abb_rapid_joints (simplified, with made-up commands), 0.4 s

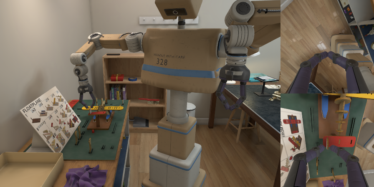R joints 64 94 -90 106 -67 2 -19, 190 -529 168, -7 11 -99, -49 86 13, 13, tips 0 -15 146, 0 14 146. L joints 131 45 -115 114 -83 27 -116, 347 320 393, 0 0 -100, 0 -100 0, 0, tips 0 9 145, 0 -5 146. Torso joints 610. Base. Camera 1092 416 667, -81 -50 -31, -52 85 -1
T_ROB_R: MoveAbsJ [64.0,94.2,-89.7,106.1,-66.9,1.7,-18.9], v10, fine, tool0;
T_ROB_R: g_MoveTo 12.5;
T_ROB_R: Set_thumb [0.0,-14.8,145.7];
T_ROB_R: Set_index [0.0,14.3,146.3];
T_ROB_L: MoveAbsJ [130.9,45.3,-115.3,114.5,-83.3,27.1,-115.6], v10, fine, tool0;
T_ROB_L: g_MoveTo 0.0;
T_ROB_L: Set_thumb [0.0,8.6,145.0];
T_ROB_L: Set_index [0.0,-4.9,146.2];
Set_torso [609.6];
Set_base [0.0,0.0,0.0];

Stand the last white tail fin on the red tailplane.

T_ROB_R: MoveAbsJ [69.5,102.1,-96.1,121.9,-65.7,-4.9,-12.3], v200, fine, tool0;
T_ROB_R: g_MoveTo 13.6;
T_ROB_R: Set_thumb [0.0,-14.8,145.6];
T_ROB_R: Set_index [0.0,15.4,146.3];
T_ROB_L: MoveAbsJ [130.8,45.4,-115.3,114.6,-83.2,26.9,-115.5], v10, fine, tool0;
T_ROB_L: g_MoveTo 0.2;
T_ROB_L: Set_thumb [0.0,6.3,144.1];
T_ROB_L: Set_index [0.0,-0.8,144.1];
Set_torso [610.9];
Set_base [0.2,0.1,0.0];
